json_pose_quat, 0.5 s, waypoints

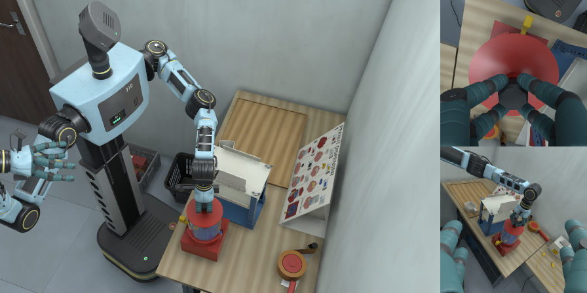R 247 -332 622, 51 75 -41, 85 -41 33, 112, tips 19 -66 131, 19 66 131, -19 66 131, -19 -66 131. L 520 -70 281, 0 0 -100, -56 83 0, 9, tips 19 11 130, 19 -14 129, -19 -12 130, -19 12 130. Base. Camera 938 -624 1480, -34 52 -78, 83 56 2
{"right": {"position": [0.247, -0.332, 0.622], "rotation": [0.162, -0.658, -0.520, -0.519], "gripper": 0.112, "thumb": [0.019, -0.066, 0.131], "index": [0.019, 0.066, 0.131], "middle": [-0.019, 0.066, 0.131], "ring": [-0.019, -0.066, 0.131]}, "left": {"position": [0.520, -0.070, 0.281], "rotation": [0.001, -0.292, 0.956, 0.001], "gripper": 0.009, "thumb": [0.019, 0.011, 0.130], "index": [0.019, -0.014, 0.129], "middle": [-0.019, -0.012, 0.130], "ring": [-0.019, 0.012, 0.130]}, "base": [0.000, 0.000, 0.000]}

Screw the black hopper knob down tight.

{"right": {"position": [0.247, -0.333, 0.622], "rotation": [0.167, -0.658, -0.520, -0.519]}, "left": {"position": [0.520, -0.071, 0.283], "rotation": [0.001, 0.331, 0.944, 0.001], "gripper": 0.000, "thumb": [0.018, -0.001, 0.125], "index": [0.019, 0.002, 0.122], "middle": [-0.019, 0.007, 0.120], "ring": [-0.019, -0.007, 0.121]}}
